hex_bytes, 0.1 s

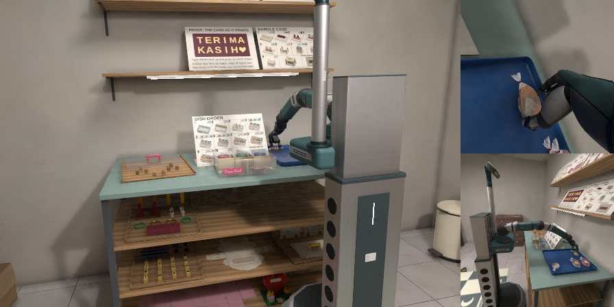R 287 436 2114, 23 96 16, -53 -1 85, 38, tips 15 9 124, 15 81 125, 6 44 72. Base. Camera 466, -1 22 98, 100 3 0

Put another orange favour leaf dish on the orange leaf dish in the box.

800800800800800800C2D800800800800800800800800800800800800
